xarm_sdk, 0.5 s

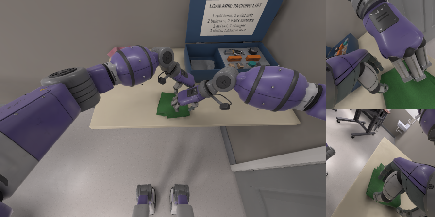R 432 -96 800, 7 0 -100, 2 100 0, 40, tips 15 19 124, 21 75 125, 4 75 125, -12 74 122. L 519 -99 803, 0 0 -100, 1 100 0, 41, tips 15 -19 124, 21 -75 126, 4 -75 125, -12 -75 122. Base. Head 0 60. Camera 156 0 1288, 50 0 -87, 0 -100 0
right.set_servo_cartesian([432.4, -95.6, 800.4, 180.0, 3.8, 178.6])
right.set_gripper_position(358)
right.move_thumb(15.1, 19.5, 123.9)
right.move_index(20.8, 74.9, 125.5)
right.move_middle(3.6, 74.8, 124.9)
right.move_ring(-12.1, 74.4, 121.9)
left.set_servo_cartesian([518.8, -98.7, 803.3, 179.8, -0.2, 179.2])
left.set_gripper_position(361)
left.move_thumb(15.2, -18.8, 124.4)
left.move_index(21.2, -74.6, 125.8)
left.move_middle(3.9, -74.5, 125.4)
left.move_ring(-12.5, -74.6, 121.5)
base.move(0.0, 0.0, 0.0)
head.move(-0.1, 60.1)

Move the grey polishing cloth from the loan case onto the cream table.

right.set_servo_cartesian([433.8, -112.3, 853.5, 180.0, 1.7, 178.6])
right.set_gripper_position(357)
right.move_thumb(15.0, 19.6, 123.9)
right.move_index(20.8, 74.8, 125.5)
right.move_middle(3.6, 74.9, 124.9)
right.move_ring(-12.3, 74.1, 121.9)
left.set_servo_cartesian([520.2, -75.7, 852.8, 180.1, -0.1, 181.0])
left.move_thumb(15.2, -18.5, 124.5)
left.move_index(21.0, -74.8, 125.3)
left.move_middle(3.8, -74.8, 125.2)
left.move_ring(-12.4, -74.7, 121.5)
base.move(0.0, 0.2, 0.0)
